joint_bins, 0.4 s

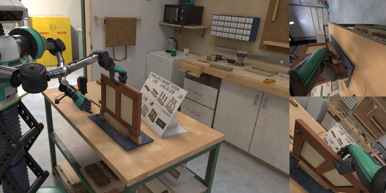R joints 81 4 -74 68 70 -55 5, 549 173 280, 8 11 -99, 54 83 14, 12, tips 21 45 119, 23 73 125, 3 69 124, -10 40 66, -21 39 60. L joints 5 83 -60 132 -36 -41 41, 348 266 60, 63 40 -66, -54 84 0, 25, tips 15 -20 124, 15 -76 125, 6 -44 74, -10 -40 66, -21 -40 59. Torso joints 379. Base. Camera 829 -1025 700, -10 93 -37, 99 13 6

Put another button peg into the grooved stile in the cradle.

128 128 128 128 128 128 128 0 128 128 128 128 128 128 128 128 128 128 128 128 128 128 128 129 124 129 121 128 133 128 46 128 125 128 128 132 128 128 128 127 128 127 128 128 129 128 128 128 128 128
